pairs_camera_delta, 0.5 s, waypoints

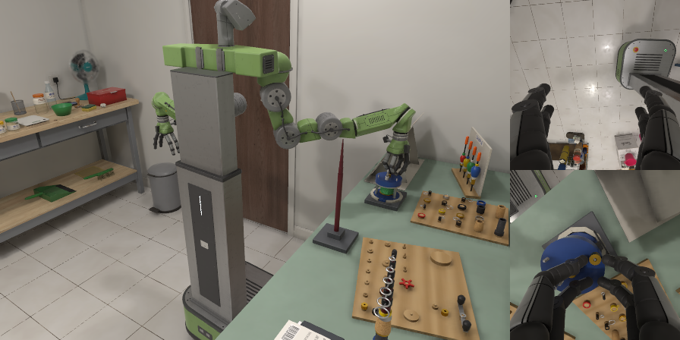R 606 6 1627, 2 91 41, 90 -20 39, 19, tips 18 -17 146, 18 18 147, -18 11 144, -18 -11 144. L -460 -111 1963, 3 91 41, 77 24 -59, 126, tips 18 74 147, 18 -74 147, -18 -74 147, -18 74 147. Base. Camera 820, -3 -91 -41

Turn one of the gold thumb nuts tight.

R: position x=+10 y=-7 z=+15 rotation rx=-1.5 ry=-59.0 rz=-26.8 thumb thumb_x=+0 thumb_y=+1 thumb_z=+0 index index_x=+0 index_y=+0 index_z=+0 middle middle_x=+0 middle_y=+7 middle_z=+2 ring ring_x=+0 ring_y=-6 ring_z=+2 | L: position x=+0 y=+0 z=+0 rotation rx=+0.0 ry=+0.0 rz=+0.1
